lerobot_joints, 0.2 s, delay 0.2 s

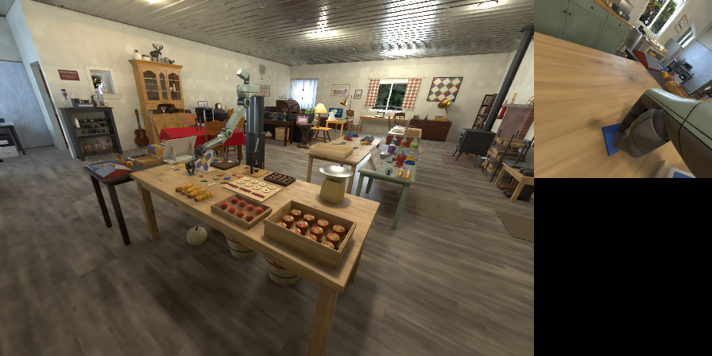R joints 1 37 40 -36 -58 68, 766 -98 28, 0 -1 -100, 58 -82 1, 0, tips 20 43 149, 21 70 150, 8 52 87, -13 48 77. Torso joints 758. Base. Camera 1854 1596 756, -76 -53 -38, -59 81 3
{"j1.pos": 0.7, "j2.pos": 37.1, "j3.pos": 39.6, "j4.pos": -35.6, "j5.pos": -58.0, "j6.pos": 68.2, "grip.pos": 0, "thumb_x.pos": 19.5, "thumb_y.pos": 42.6, "thumb_z.pos": 148.9, "index_x.pos": 21.4, "index_y.pos": 69.5, "index_z.pos": 150.5, "middle_x.pos": 8.2, "middle_y.pos": 52.2, "middle_z.pos": 87.1, "ring_x.pos": -13.1, "ring_y.pos": 48.5, "ring_z.pos": 77.5, "t1.pos": 758.4, "forward.pos": 0.0, "left.pos": 0.0, "turn_left.pos": 0.0}

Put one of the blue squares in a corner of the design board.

{"j1.pos": 0.6, "j2.pos": 33.5, "j3.pos": 58.5, "j4.pos": -31.6, "j5.pos": -70.8, "j6.pos": 59.0, "grip.pos": 0, "thumb_x.pos": 19.4, "thumb_y.pos": 49.8, "thumb_z.pos": 147.3, "index_x.pos": 22.4, "index_y.pos": 62.6, "index_z.pos": 148.8, "middle_x.pos": 8.2, "middle_y.pos": 51.9, "middle_z.pos": 82.1, "ring_x.pos": -13.1, "ring_y.pos": 48.4, "ring_z.pos": 72.9, "t1.pos": 758.5, "forward.pos": 0.0, "left.pos": 0.0, "turn_left.pos": 0.0}
